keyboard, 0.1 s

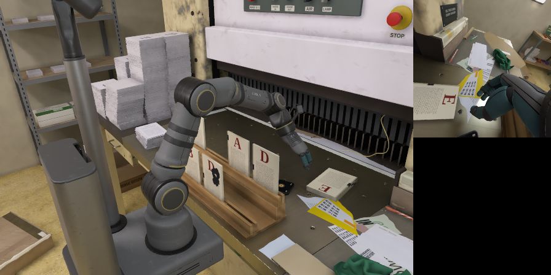R 286 549 956, 32 90 30, 26 22 -94, 23, tips 13 22 104, 17 57 105, 4 58 105. Base. Camera 1565, -3 42 91, 100 6 0

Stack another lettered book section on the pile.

> a8 r9 s2 k2 q5 l2 middle 0 0 1
